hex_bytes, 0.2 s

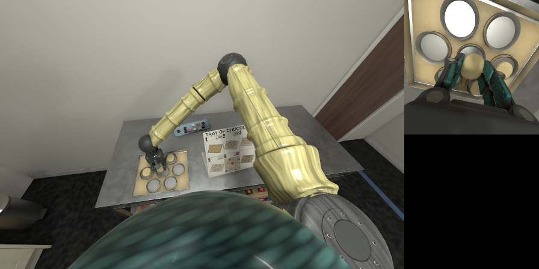R -252 740 373, -1 100 0, -99 -1 -14, 42. Base. Head -20 50. Camera 1627, 0 77 64, 100 0 0

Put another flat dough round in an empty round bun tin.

7FE7EF801800800800A0D800800800800800
